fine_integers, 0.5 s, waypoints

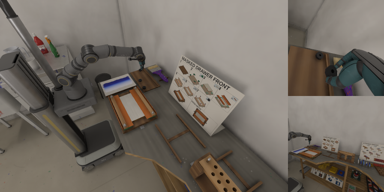R 615 -18 96, 0 0 -100, 67 74 0, 13, tips 13 22 105, 12 57 105, 6 38 53. Base. Camera 228 -887 703, 28 65 -71, 89 -45 -5
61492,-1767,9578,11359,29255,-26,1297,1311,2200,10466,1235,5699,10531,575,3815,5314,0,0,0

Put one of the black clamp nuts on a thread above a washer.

48293,-7994,10700,3636,31171,-110,0,1399,3240,10257,1435,4499,10231,576,3825,5316,-3,18,0
